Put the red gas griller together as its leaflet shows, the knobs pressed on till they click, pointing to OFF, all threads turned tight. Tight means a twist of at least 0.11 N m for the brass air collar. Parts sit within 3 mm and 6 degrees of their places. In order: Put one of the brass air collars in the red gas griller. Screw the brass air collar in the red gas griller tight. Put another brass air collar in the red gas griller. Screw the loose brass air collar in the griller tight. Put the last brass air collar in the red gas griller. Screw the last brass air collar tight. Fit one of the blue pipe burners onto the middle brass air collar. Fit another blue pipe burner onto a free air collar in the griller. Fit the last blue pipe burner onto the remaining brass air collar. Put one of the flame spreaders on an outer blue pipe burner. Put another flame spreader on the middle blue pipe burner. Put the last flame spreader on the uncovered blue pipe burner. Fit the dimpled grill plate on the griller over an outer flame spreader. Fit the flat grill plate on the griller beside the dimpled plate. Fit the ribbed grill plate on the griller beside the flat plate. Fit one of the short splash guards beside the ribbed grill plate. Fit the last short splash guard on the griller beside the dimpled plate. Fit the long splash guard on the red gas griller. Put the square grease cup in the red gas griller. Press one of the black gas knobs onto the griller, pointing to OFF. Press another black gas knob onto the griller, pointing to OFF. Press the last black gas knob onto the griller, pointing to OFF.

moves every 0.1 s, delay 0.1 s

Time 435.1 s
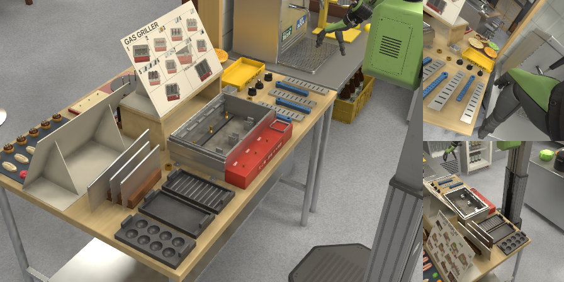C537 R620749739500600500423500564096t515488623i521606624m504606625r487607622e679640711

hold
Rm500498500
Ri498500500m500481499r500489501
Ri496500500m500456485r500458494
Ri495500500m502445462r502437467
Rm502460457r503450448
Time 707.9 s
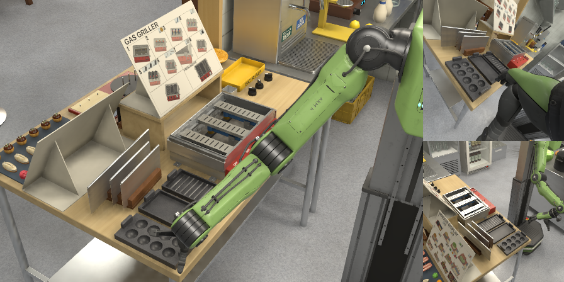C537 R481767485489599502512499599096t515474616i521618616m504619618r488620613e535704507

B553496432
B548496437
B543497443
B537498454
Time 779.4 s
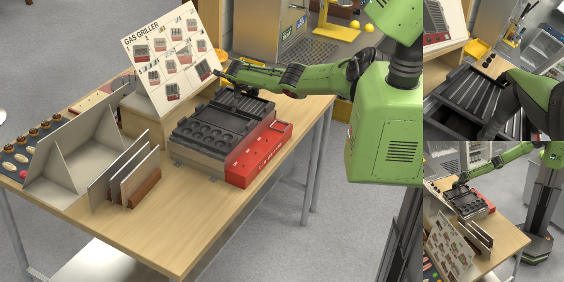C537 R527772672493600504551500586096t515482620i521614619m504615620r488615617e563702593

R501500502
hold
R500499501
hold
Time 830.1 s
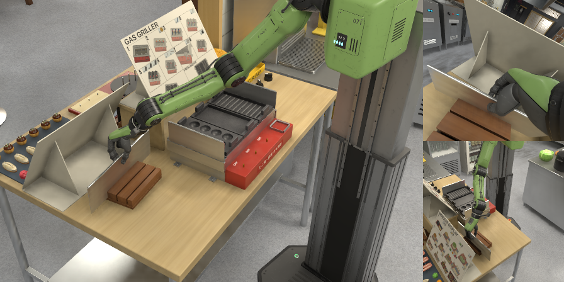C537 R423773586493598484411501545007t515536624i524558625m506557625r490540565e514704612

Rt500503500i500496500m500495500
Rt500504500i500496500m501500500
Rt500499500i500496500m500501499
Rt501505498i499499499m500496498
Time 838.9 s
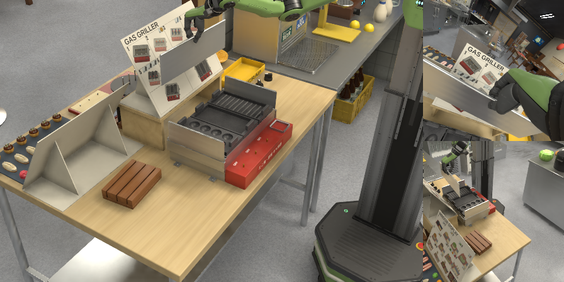C537 R483699657491599507424488564000t514540624i524552624m509552625r490543555e565678680

hold
Rt506523490m496487493
hold
hold
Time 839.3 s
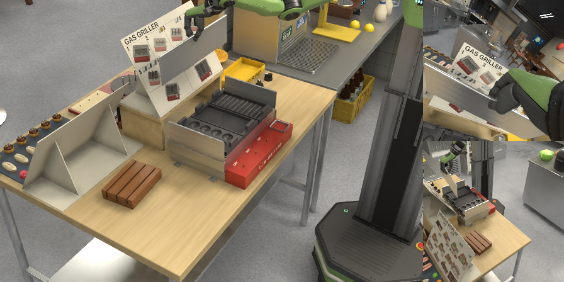C537 R483699660491599507425489565000t515540624i524552624m509552625r490543555e565678681

R502498499
hold
hold
hold
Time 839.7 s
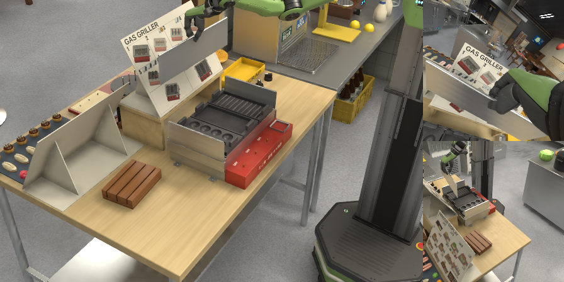C537 R483699660491599507425488565000t515540624i524552624m509552625r490543555e565678681

R502515498501498502500
R503533498501497504500m496487492
R503548500501495505500
R501551501500493505500
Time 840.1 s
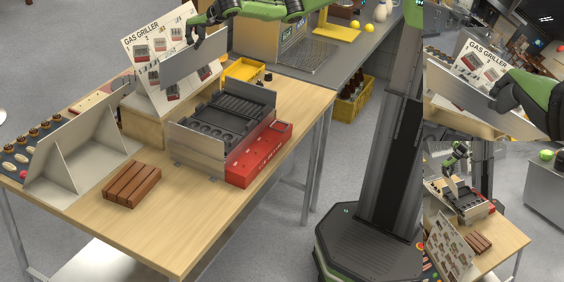C537 R483708659487599508423485563000t515540624i524552624m508552625r490543555e567682683

R500554502499493503500
R499554502498494501500
R498551502497496499500
R497545502497497498500
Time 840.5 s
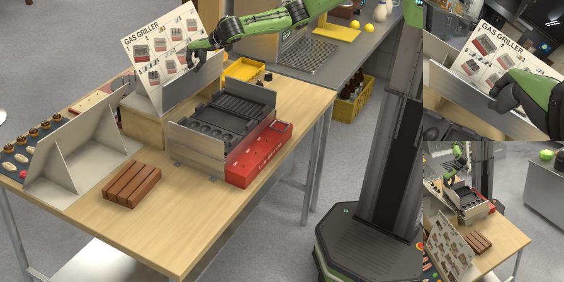C537 R483732660483599504418484555000t515540624i524553625m508552625r490543555e573689687

R497536502497498498500
R498527502497499498500
R499514501
hold
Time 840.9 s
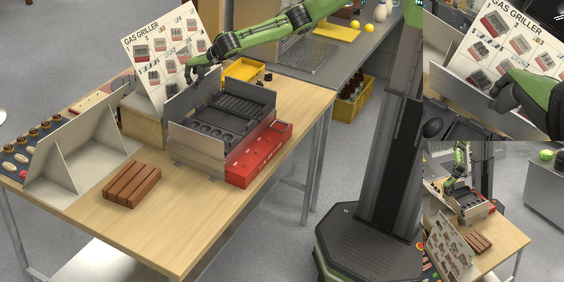C537 R482747661487599500417489554000t515540624i524553625m508552625r490543555e575693683

R501497499500500500500t506524489i498492497m497486491
hold
R501498499
R504501497501497500500m500488493
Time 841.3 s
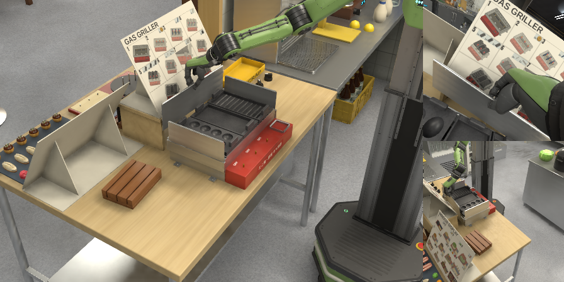C537 R481747661487599500417489554000t516540624i524553625m505551624r490543555e575693683

R507505495501494500500
R506507496t504523489
R503507498
R504504496
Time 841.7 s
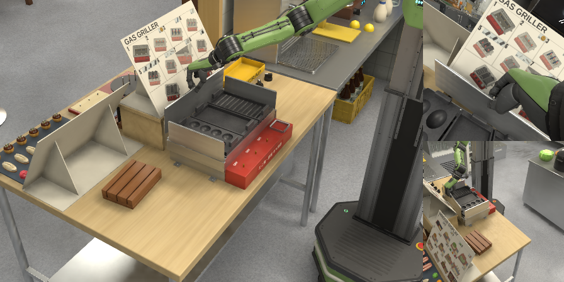C537 R483750660487599500414488549000t517540624i524553625m506551624r490543555e576694684

R507502494499500500500
R506503496t502523490
R504506500498500501500
R503506505499500501500
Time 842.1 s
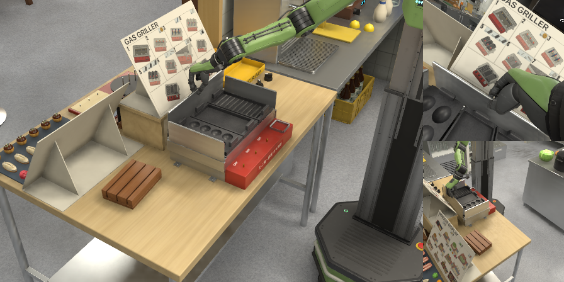C537 R485751658486599498414489549000t516540624i524553625m506551624r490543555e577695684

R503506508501501499500
R498505506501501498500
R497508503501500497500
R499508501
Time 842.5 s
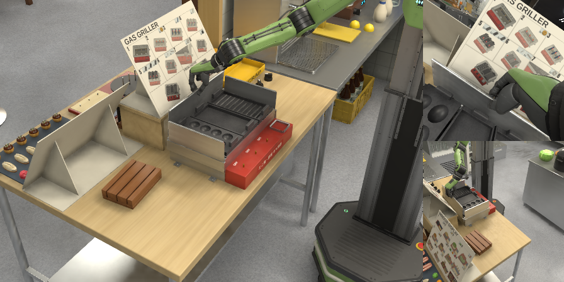C537 R485752660487599499414489550000t516540624i524553625m506551624r490543555e578695685

hold
Rt502523490m499489495
hold
R500505502500501499500
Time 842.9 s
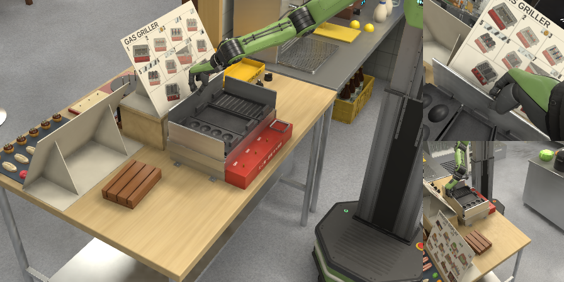C537 R485753660487599499414489549000t516540624i524553625m502551624r490543555e577695683

R501492502501501500500
R501480502503502501500t501523490m504489494
R499480501
hold
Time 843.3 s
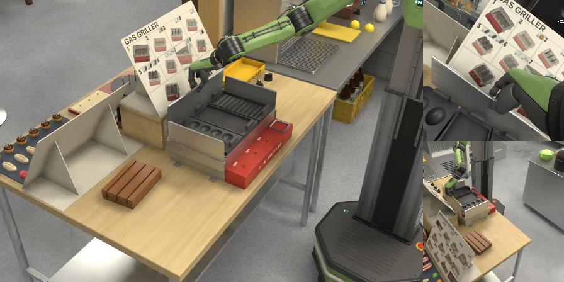C537 R484748661487599502414488550000t516540624i524553625m507552625r490543555e577695685

R502496499
hold
R500499499500499500500
R498502498500496500500
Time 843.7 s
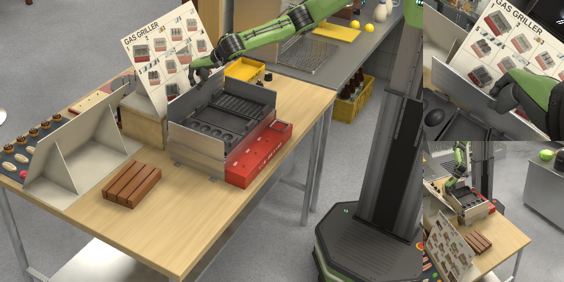C537 R485747661487599502415488550000t516540624i524553625m509551625r490543555e577694685

R497506497501494500500
R498508498500496500500
R500508499
R504504497499500500500
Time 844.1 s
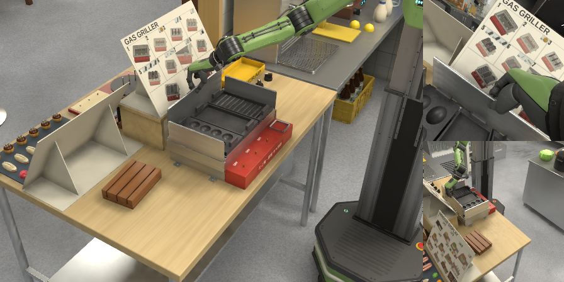C537 R484751660487599502412488545000t516540624i524553625m509551625r490543555e577695684

R507501495499500500500
R507503496499500501500
R504506500498500501500
R502504504499500501500
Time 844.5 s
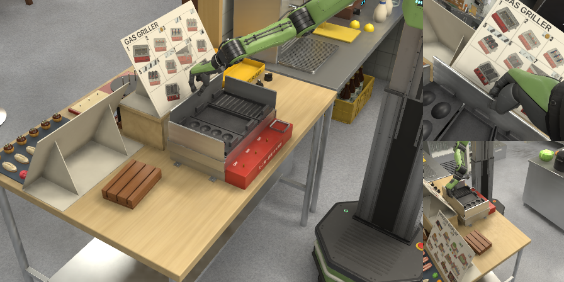C537 R485752659487599500412488545000t516540624i524553625m509551625r490543555e578696685

R502503507501500500500t499522490m496488493
R500504507502501498500
R497505504501501497500
R498504501
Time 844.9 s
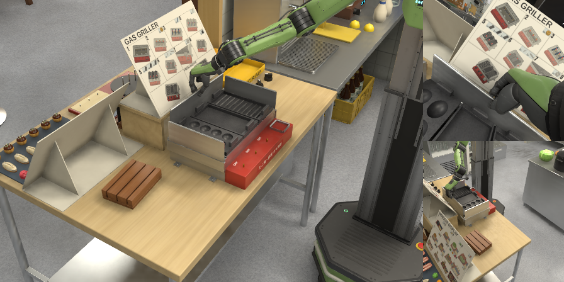C537 R485754661487599501412488545000t515540624i524553625m506552625r490543555e578696686

hold
hold
R501497500
hold
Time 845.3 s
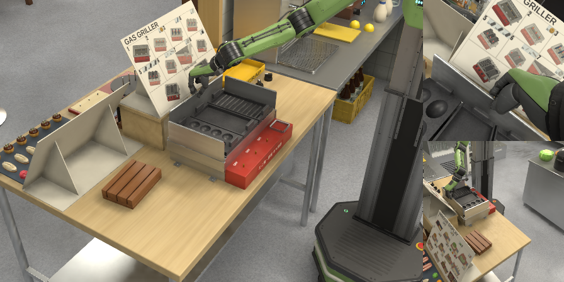C537 R485756661488599501412489546000t515540624i524553625m505552625r490543555e578696684

hold
R501484500502501501500
R501472499503501502500
R501476499
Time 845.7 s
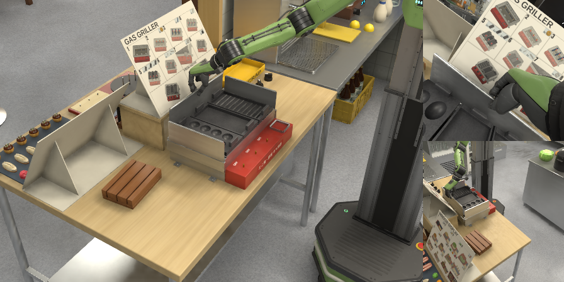C537 R485754661488599502412489546000t515540624i524553625m505552625r490543555e578695684

hold
R501497499
R500498499
R499498499t499522490
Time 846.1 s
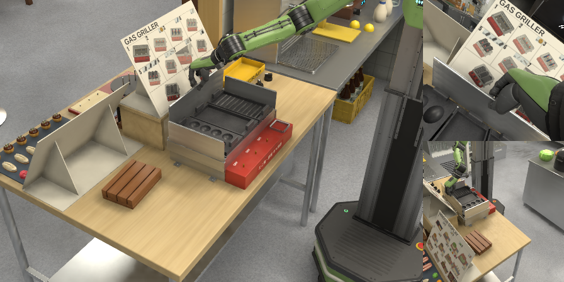C537 R485748661487599504412487546000t515540624i524553625m505552625r490543555e577694686

R496501497498499501500
R493503495496497503500
R494506497
R498507499498499500500
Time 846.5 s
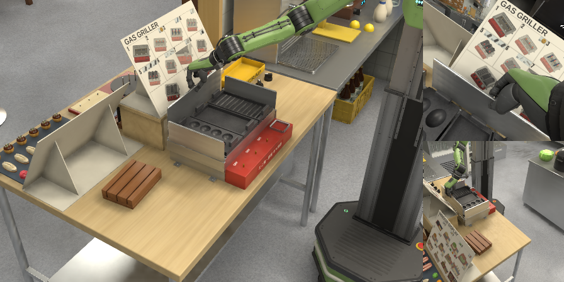C537 R482749660484599500412486545000t515540624i524553625m505552625r490543555e577694685

R504505497
R508502495
R507502497499500501500
R504505500498500501500
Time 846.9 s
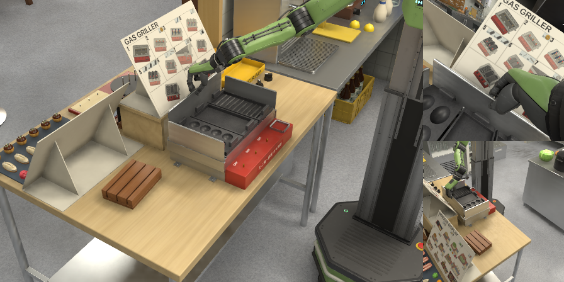C537 R484752659485599499411487545000t515540624i524553625m505552625r490543555e578695685

R502504504499500501500
R502502506501500500500
R500502504501500499500
R498504501501500498500
